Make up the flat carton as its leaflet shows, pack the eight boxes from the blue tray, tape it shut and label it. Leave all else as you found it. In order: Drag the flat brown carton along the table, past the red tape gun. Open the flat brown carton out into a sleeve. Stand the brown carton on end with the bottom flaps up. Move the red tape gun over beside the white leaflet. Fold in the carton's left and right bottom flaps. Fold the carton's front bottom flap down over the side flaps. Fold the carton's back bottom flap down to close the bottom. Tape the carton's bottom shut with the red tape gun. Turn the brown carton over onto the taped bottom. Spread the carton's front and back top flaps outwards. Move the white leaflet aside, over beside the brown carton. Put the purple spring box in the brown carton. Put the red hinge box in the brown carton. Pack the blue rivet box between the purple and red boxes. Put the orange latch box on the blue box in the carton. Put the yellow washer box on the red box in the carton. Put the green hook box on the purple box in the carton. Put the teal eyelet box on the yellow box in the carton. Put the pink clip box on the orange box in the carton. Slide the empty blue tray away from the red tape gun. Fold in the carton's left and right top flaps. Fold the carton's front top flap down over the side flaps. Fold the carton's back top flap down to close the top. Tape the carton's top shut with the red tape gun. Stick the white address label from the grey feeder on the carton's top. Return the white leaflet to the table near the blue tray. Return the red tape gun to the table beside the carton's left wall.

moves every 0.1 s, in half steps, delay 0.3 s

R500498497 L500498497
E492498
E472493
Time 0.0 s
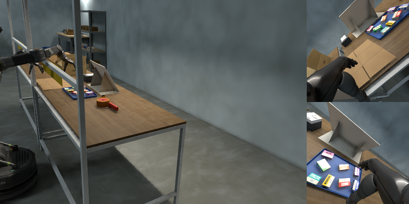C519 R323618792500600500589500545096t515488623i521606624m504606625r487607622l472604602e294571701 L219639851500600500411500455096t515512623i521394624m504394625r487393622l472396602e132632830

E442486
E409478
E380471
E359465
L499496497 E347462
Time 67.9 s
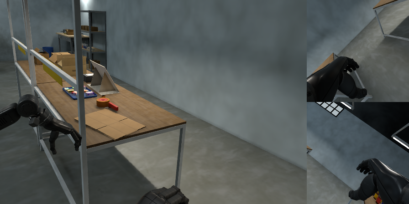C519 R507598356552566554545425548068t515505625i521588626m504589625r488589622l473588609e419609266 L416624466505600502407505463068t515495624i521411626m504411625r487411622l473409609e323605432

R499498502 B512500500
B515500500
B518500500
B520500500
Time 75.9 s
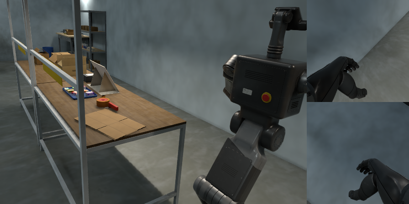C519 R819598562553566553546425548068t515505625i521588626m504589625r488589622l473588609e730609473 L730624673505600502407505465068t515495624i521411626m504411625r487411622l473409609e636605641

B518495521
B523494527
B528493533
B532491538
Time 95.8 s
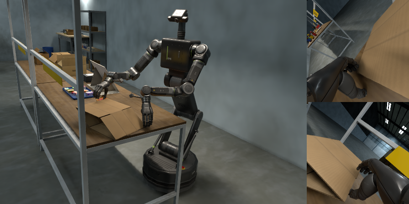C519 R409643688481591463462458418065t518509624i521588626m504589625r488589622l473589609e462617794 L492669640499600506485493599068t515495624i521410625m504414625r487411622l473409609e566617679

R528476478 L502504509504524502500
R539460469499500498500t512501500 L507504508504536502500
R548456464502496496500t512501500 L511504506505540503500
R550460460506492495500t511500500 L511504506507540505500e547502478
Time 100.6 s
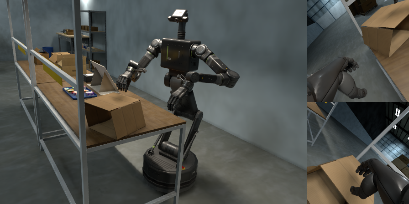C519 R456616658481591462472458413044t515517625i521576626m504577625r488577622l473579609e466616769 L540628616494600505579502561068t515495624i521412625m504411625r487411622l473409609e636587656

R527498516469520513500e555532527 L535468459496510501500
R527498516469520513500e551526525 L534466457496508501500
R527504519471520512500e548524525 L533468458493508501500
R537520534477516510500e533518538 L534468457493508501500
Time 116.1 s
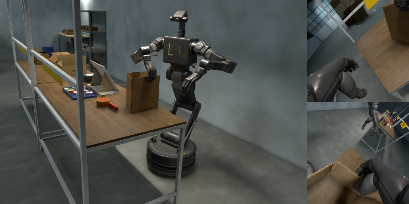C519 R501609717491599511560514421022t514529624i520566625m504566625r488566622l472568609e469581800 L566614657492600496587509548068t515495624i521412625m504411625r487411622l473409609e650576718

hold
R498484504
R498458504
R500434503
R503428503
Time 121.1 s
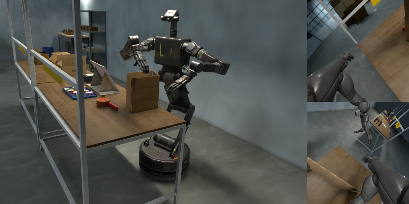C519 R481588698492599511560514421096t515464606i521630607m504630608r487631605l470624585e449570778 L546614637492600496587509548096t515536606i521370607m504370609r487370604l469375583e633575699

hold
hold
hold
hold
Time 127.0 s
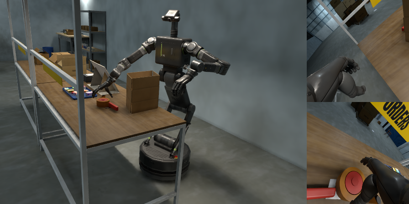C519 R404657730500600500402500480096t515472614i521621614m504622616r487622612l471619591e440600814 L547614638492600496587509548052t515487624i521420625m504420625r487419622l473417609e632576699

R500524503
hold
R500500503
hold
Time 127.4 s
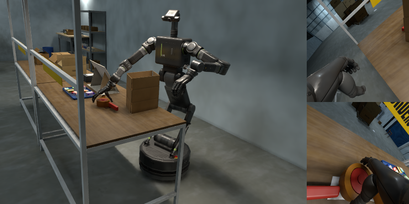C519 R404666730500600501402500479096t515472614i521621614m504622616r487622612l471619591e443603812 L547614638492600496587509548052t515487624i521420625m504420625r487419622l473417609e632576699

hold
Rt500501500
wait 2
Rt499500499
hold
Rt500499499
R500500503t503499499
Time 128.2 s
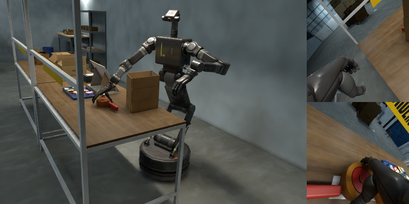C519 R404667730500600500402500479096t515473614i521621614m504622616r487622612l471619591e444603812 L547614638492600496587509548052t515487624i521420625m504420625r487419622l473417609e632576699

Rt504498499
Rt503500500i500494504m500494504r500496503l500495505
Rt502500500
Rt501499500i500494504m500494504r500496503l500495504
Rt501498499i500495504m500494504r500496503l500495504
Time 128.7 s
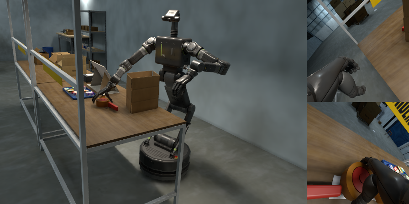C519 R404667730500600500402500479096t513472613i521621614m504622616r487622612l471619591e444603812 L547614638492600496587509548052t515487624i521420625m504420625r487419622l473417609e632576699

Ri500495503m500494503r500496503l500495504
Ri500499500m500494503r500495503l500495504
Ri500500499m500494503r500495503l501496503
Rr500495503l501494504
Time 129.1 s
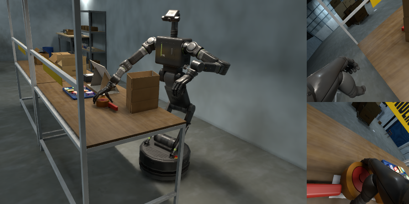C519 R404667730500600500402500479096t515470613i521615619m504614622r487617616l471611597e444603812 L547614638492600496587509548052t515487624i521420625m504420625r487419622l473417609e632576699

Rm500495502r500495503l500494504
Rm500495501r500495502l500495503
Rm500495500r500495502l500497502
Rt500504502i500498501m500499500r500497501l500501499
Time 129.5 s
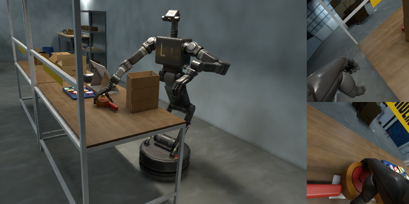C519 R404667730500600500402500479096t515469612i521615619m504607625r487611620l472605602e444603812 L547614638492600496587509548052t515487624i521420625m504420625r487419622l473417609e632576699

Rt500514508i500492503m500496501
Rt501524511i500486504m500493501
Rt501525509i500486504m500490501
Rt502519506i499485505m500482500r500499500l500497502
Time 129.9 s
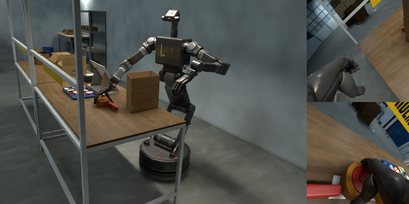C519 R404667730500600500402500479096t515470612i521614619m504605625r488605622l472601604e444603812 L547614638492600496587509548052t515487624i521420625m504420625r487419622l473417609e632576699

Rt501521504i499482506m500480500r500493500 L497498503
Rr500494500
Rt499519504i499480506m500482500
R500498503t497518503i499477506m501480500r500497501
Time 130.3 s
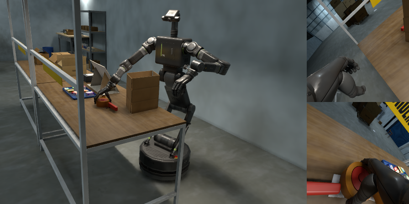C519 R405666730500600500402500479096t516485621i521609621m504604626r488605622l472599605e443603812 L547614638492600496587509548052t515487624i521420625m504420625r487419622l473417609e632576699

R500478503
R500452503t496517503i499479506
R498418501
R498394504t496515503i498478506e471466512
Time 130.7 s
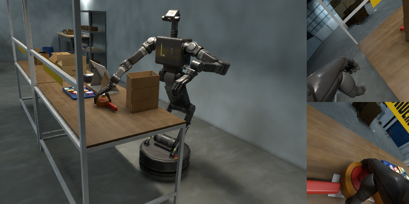C519 R405666730500600500402500479096t517487621i521611621m504604626r487600622l472597606e443603812 L546614638492600496587509548052t515487624i521420625m504420625r487419622l473417609e631576699

R493388517498492501500e464462529
R486394533498482501500t495515502i498478506e460462548
R479408552498472501500t494515502r501497500e460464572
R474418562498466501500e461462587
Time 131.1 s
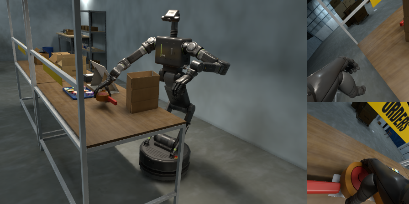C519 R404650730500600500402500479096t517486622i522612621m503604626r487600622l472597606e440600815 L546614638492600496587509548052t515487624i521420625m504420625r487419622l473417609e632576699

R473424569498462501500m502478500r501496501l500501500e467460593
R471424567497462503500e472456593
R474426568497462503500e478452591
R473426566498462501500
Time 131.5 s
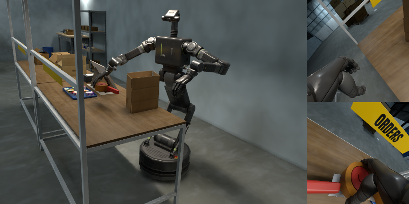C519 R400633740498600499408498460096t517486622i522612621m503605626r487601622l472597606e432593828 L546614638492600496587509548052t515487624i521420625m504420625r487419622l473417609e632576699

R474426568498462501500
R473424566496464501500
R474426568496464501500
R473426569498462501500
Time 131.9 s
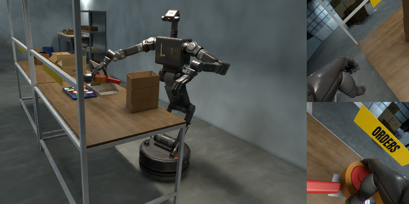C519 R395619753497600497422496437096t517486622i522612621m504605626r488601622l472598606e427583846 L546614638492600496587509548052t515487624i521420625m504420625r487419622l473417609e632576699

R474426568498462501500
R471424567497462503500
R473426566497464503500
R476430564498466501500
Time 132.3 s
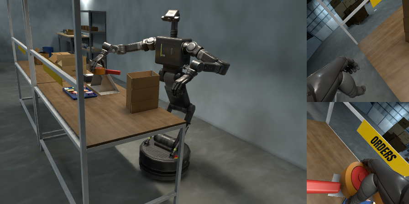C519 R389605766497600495441494419096t517486622i522612621m504605626r488601622l472598606e427573862 L546614638492600496587509548052t515487624i521420625m504420625r487419622l473417609e632576699

R486452542498476501500
hold
hold
hold
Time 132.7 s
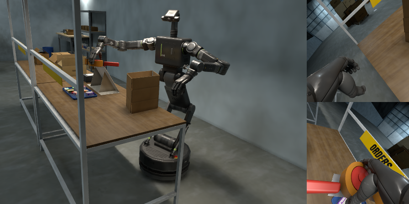C519 R384592779497600492462491408096t517486622i522612621m504605626r488601622l472598606e429565871 L546613638492600496587509548052t515487624i521420625m504420625r487419622l473417609e631576699

Rt495515502i497477506r501497501l501500500
hold
hold
R504496502 L506498500
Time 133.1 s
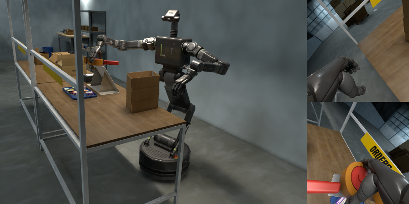C519 R383591780497600491465491407096t517486622i522612621m504605626r488601622l472598606e430565872 L546614638492600496587509548052t515487624i521420625m504420625r487419622l473417609e631576699

Rm502477500r501497500l500499501
hold
hold
hold
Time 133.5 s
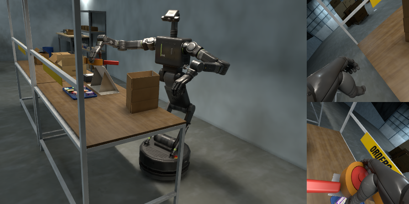C519 R384591780497600492465491407096t517486622i521612620m504605626r488601623l473598606e430565872 L547614638492600496587509548052t515487624i521420625m504420625r487419622l473417609e632576699

B494505497
B485512492
B474521487
B465529482
B457536478
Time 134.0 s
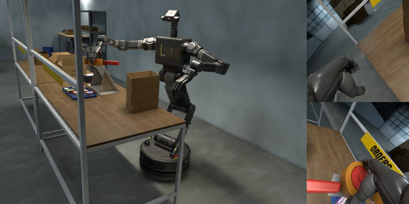C519 R384592781497600492464491407096t517486622i521612620m504605626r488601622l472597606e431565872 L546614638493600496588509547052t515487624i521420625m504420625r487419622l473417609e633576699

B453539476
B452540476
B454539477
R496500499501500499500 B458535478
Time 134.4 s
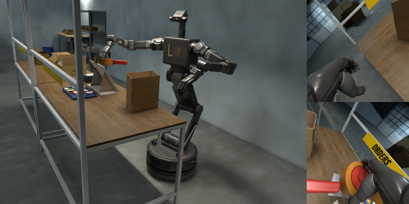C519 R405591794496600492459491409096t517486622i521612620m504605626r488601622l472597606e453564882 L559613642492600496590509542052t515487624i521420625m504420625r487419622l473417609e646575698

R496498499 B464529481
B473522486
Rt495516502m502478500r501496501l500498501 B483514492
hold
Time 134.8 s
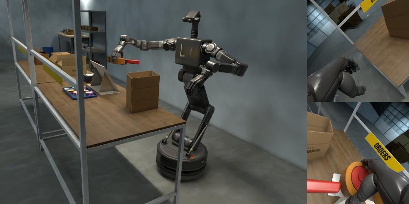C519 R430591807496600492453491412096t517486622i521612620m504605626r488601622l472597606e483565891 L573613645491600497593509536052t515487624i521420625m504420625r487419622l473417609e663576695

hold
Rl501500500
hold
hold
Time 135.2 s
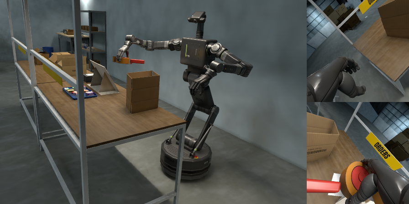C519 R438590810495600492451491413096t517487622i521613620m505605626r488601622l472597606e496565894 L578613646491600497594510534052t515487624i521420625m504420625r487419622l473417609e670576693

hold
hold
hold
hold
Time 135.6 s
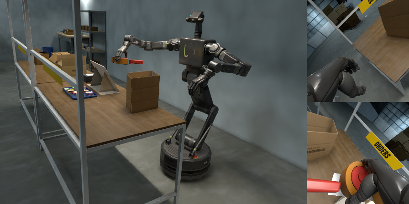C519 R436591810496600493451492413096t517487622i521613620m505605626r488601622l472597606e496565894 L576614646492600497594509534052t515487624i521420625m504420625r487419622l473417609e670576693

hold
L500498500
R504494501500496500500
R516494500503484500500i498475507r501497501l502499500 L504498501
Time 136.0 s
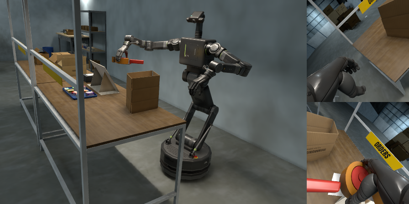C519 R437591810496600493451492413096t517487622i521613620m505605626r488601622l472597606e496565894 L577614646492600497594509534052t515487624i521420625m504420625r487419622l473417609e670576693

R527494499503470500500
R531494497504462498500
R533496499506462500500
R531498497506462500500r500497501l499500500
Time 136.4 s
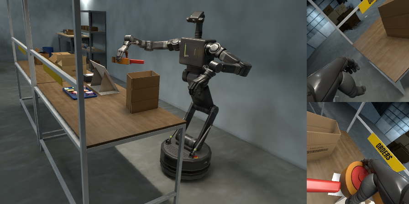C519 R438591810496600493457493410096t517487622i521613620m505605626r488602623l473597606e496565894 L577614646492600497594509534052t515487624i521420625m504420625r487419622l473417609e670576693

R531506497506462500500
R531526497504462498500
R530552499504464498500
R524580499504472498500i498472507r501498500l500502499
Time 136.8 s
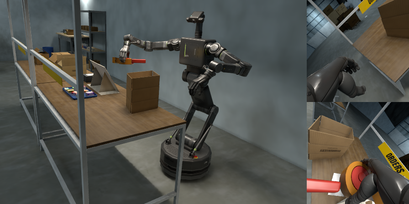C519 R444591810498600496483496402096t517487622i522613620m505606626r488602623l473597606e495566893 L577614646491600497594509534052t515487624i521420625m504420625r487419622l473417609e670576693

R518598500504480498500
R513608500503486500500
R507608501500492500500r501497501l500507496
R507610501500494500500
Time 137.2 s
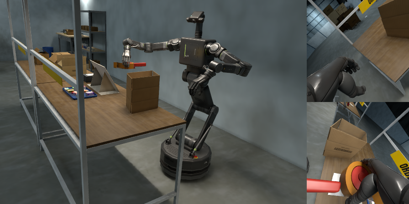C519 R449604809499600499505499400096t517487622i522613620m505606626r488602623l472598605e495569891 L577614646491600497594509534052t515487624i521420625m504420625r487419622l473417609e670576693

R507608501501494498500e506530492
R507610501503494500500
R504608501502496501500
R504606501
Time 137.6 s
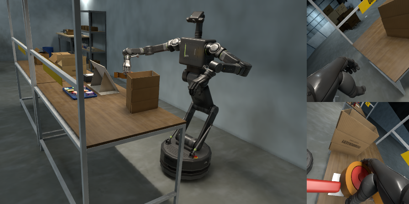C519 R451627809500600499511499401096t517487622i522613620m505606626r488602623l472604602e496576891 L577614646491600497594509534052t515487624i521420625m504420625r487419622l473417609e670576693

R503604500500498500500
R502592501 L502498501
R502576501
R500552500
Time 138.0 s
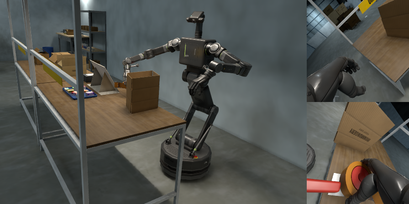C519 R452650809500600500514500401096t517487622i522613620m505606626r488602623l472605601e497584887 L577614646491600497594509534052t515487624i521420625m504420625r487419622l473417609e670576693

R503536500
R502516501
hold
hold
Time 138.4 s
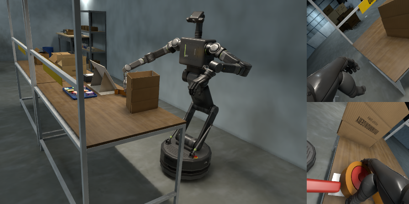C519 R452665809501600500515500401096t517487622i522613620m505606626r488602623l472605601e499592882 L577614646492600497594509534052t515487624i521420625m504420625r487419622l473417609e670576693

hold
R502502501500500500500t498512502i498481506m501484501r500499500
Rt499503501i499495503m500495501
Rt500499500i500501500m500501500r500501500l500501500
Rt499499499i500499500m500501499r500501500l500502499
Rt499499499i500497501m500501499r500502499l500502498
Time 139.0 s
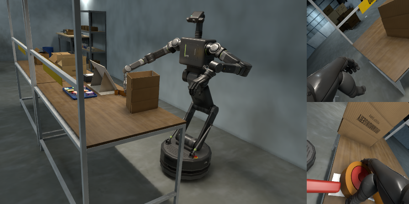C519 R452666809500600500515500401096t517487622i522613620m505606626r488602623l472605601e499593881 L577614646491600497594509534052t515487624i521420625m504420625r487419622l473417609e670576693

Rt499499499i500499500m500501499r500502499l500503498
Rt499495497i499504497m500508495r500509495l500504497
Rt501488493i499510491m500511492r500516491l500509493
Rt500487492i498510491m500511492
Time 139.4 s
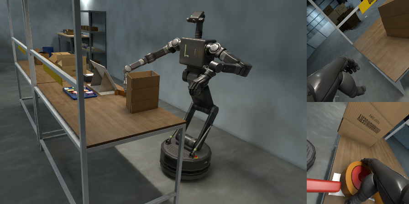C519 R452666809500600500514500401096t518484621i523617618m504609625r488604622l472606601e499593881 L577614646491600497594509534052t515487624i521420625m504420625r487419622l473417609e670576693

Rt499493495i499504496m500507495r500510494
Rt497499498i500498501m500504497l499504496
Rt498501500i500495504l499504496
hold
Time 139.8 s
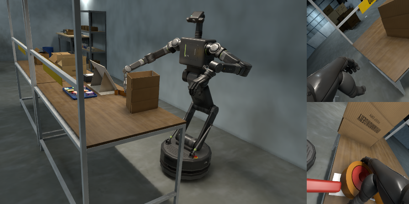C519 R452667809500600500515500401096t518473615i522625611m504619618r488618614l473612597e499593881 L577614646491600497594509534052t515487624i521420625m504420625r487419622l473417609e670576693

hold
Rl499504497
hold
Rl499504496
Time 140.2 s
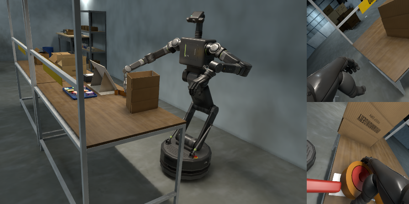C519 R452667809500600500515500401096t515472613i521622613m504623615r488623612l473614595e499593881 L577614646491600497594509534052t515487624i521420625m504420625r487419622l473417609e670576693

hold
hold
hold
R497498500
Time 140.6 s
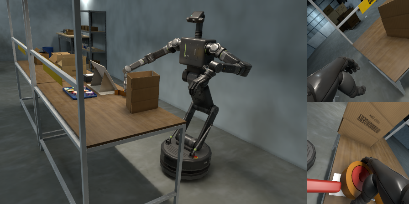C519 R452667809500600500515500401096t515472613i521622614m504623615r488623612l472618591e499593881 L577614646491600497594509534052t515487624i521420625m504420625r487419622l473417609e670576693

hold
hold
hold
R502466501t500503502i500498502m500497502r500496503l500498502 L488484542500502500500
R502432501t500508505i500492506m500491506r500490507l501493506 L474470583500504500500
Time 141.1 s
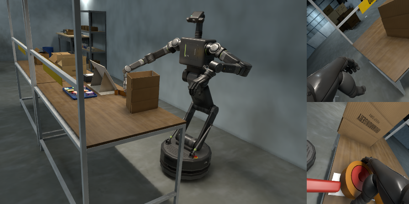C519 R451667809500600500515500401096t515472613i521622614m504623615r488623612l471619590e499594880 L577614646491600497594509534052t515487624i521420625m504420625r487419622l473417609e670576693

R499404502t500512507i500488508m500488508r500487508l501491508e488450532 L466460608500506497500
R501398498i500487508m500488508r500487507l500490508 L466460605500506497500
R498398480500506500500i500487506m500488505r500487504l500490507 L457460584501506498500
R494402458500514500500t500504503i500487504m500488503r500488502l500490506 L447462565501506498500
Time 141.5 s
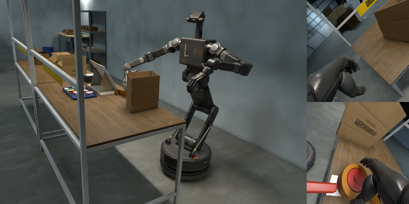C519 R451658809500600500515500401096t515476617i521617618m504617619r488616617l472615594e499591883 L573610656492600497594509532052t515487624i521420625m504420625r487419622l473417609e671575694

R486410439500520500500t500504503i500489502m500488501r500488500l500491505 L436462551501506498500
R484414429498524499500t500507503i500491501m500488500r500489500 L429464547500506500500
R485416425498524499500t500512502i500489500m500488500r499490500 L422462552500506500500
R487416426500524500500t500514502i500496500m500495500r499495500 L423462560501506498500
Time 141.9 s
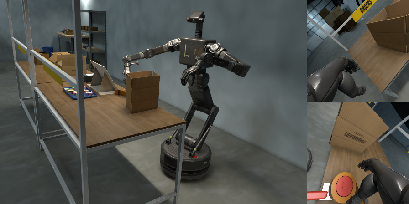C519 R450638804499600500508500400096t515485622i521600625m504602625r488600622l472602603e496582886 L564602672493600497596507529052t515487624i521420625m504420625r487419622l473417609e666577692

R487416426500524500500t500512500i500497500m500495500r500497500 L427462574501506498500
R487416426500526500500t500505500m500499500l501499501 L436464585500506500500
R487416426499526502500t500505501i500494500m500496500l501494503 L458468598500506500500
R488416427499526502500t500501500i500499500m500499500l500505498 L482470608
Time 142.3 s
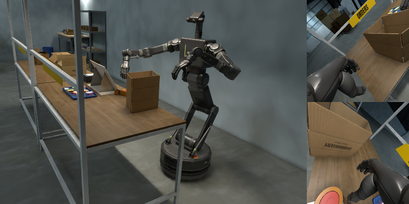C519 R447622789500600500492500400076t515499625i521590626m504590625r487589622l472598605e491580877 L549595683494600498597506525052t515487624i521420625m504420625r487419622l473417609e648582688

R490416428500524500500t500504500l500504498e479468429 L501472611500504500500
R490414426500524500500t501515499i500495500m500496499l500501500e479460422 L508474614500504500500
R487414426499524502500t500501500i500499500m499500500l500493503 L515474612501504498500
R487418426499524502500t500505500i500496500m500499500l500491504 L522476610501504498500
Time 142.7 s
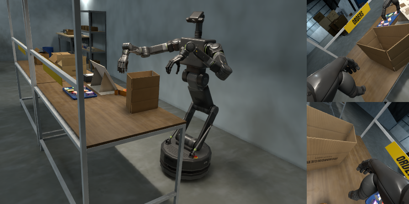C519 R444606774500600500474500403068t515504625i521588626m504587625r488588622l472598606e486577865 L541589703494600498597506522052t515487624i521420625m504420625r487419622l473417609e633583688

R487416426500526500500t500494500i500502500m500502501 L529472611501504498500e446474499
R490420431502524501500 L534474602501504498500e454450492
R495446456500516503500m500501500 L525482566e475456489
R500478482
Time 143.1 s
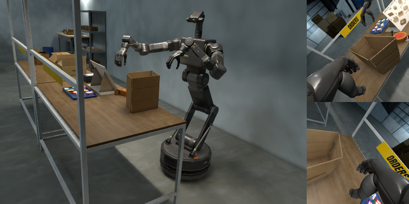C519 R441589759500600500458500409060t515510625i521585626m504586625r488588622l472592608e483569849 L544584725495600498598506519052t515487624i521420625m504420625r487419622l473417609e622582689

hold
R502498501
hold
R509504487 L484504510
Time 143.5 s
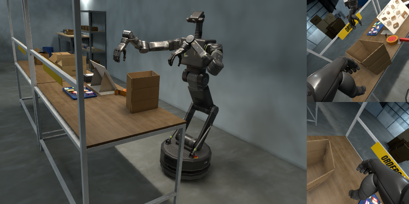C519 R440580751500600500450500414065t515507625i521587626m504587625r488588622l472590609e483562837 L548582736495600499598505518052t515487624i521420625m504420625r487419622l473417609e616574688

R522514456 L454512526
R531522432 L430520543
R533526423 L420522550
R535526425 L433524561
